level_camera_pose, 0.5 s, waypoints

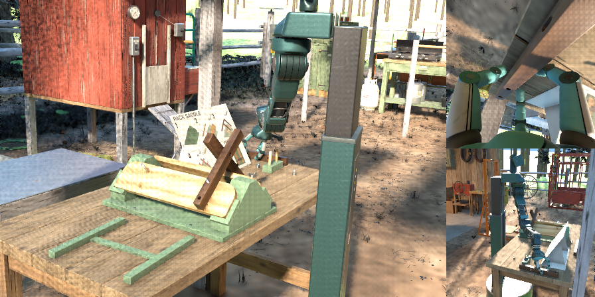R 167 628 2415, -31 93 21, -56 0 -83, 54, tips 0 -36 153, 31 18 152, -31 18 153. Base. Camera 641, 1 25 97, 100 -4 0
R542657854469593521444500417054t500500500i500500500m500500500 B500500500

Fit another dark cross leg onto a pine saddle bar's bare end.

R542659854469593521444500417037t500511500i492495500m510494500
